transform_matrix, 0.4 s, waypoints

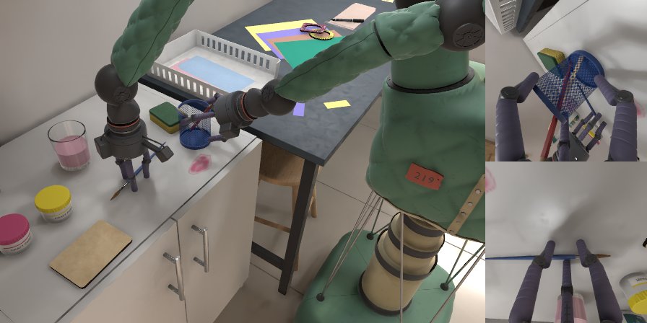R 464 -589 13, 0 0 -100, 76 65 0, 40. L 263 -562 64, 8 -81 -58, -6 58 -82, 92. Camera 872 -52 656, -63 -39 -67, -56 83 5
right matrix: -0.653 0.757 -0.004 0.464 0.757 0.653 0.001 -0.589 0.004 -0.002 -1.000 0.013; gripper: 0.040
left matrix: -0.995 -0.061 0.085 0.263 -0.104 0.576 -0.811 -0.562 0.000 -0.815 -0.579 0.064; gripper: 0.092

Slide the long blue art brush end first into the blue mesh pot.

right matrix: -0.653 0.757 -0.004 0.465 0.757 0.653 0.001 -0.589 0.004 -0.002 -1.000 0.013; gripper: 0.002
left matrix: -0.995 -0.061 0.085 0.263 -0.104 0.574 -0.812 -0.562 0.001 -0.816 -0.577 0.063; gripper: 0.087
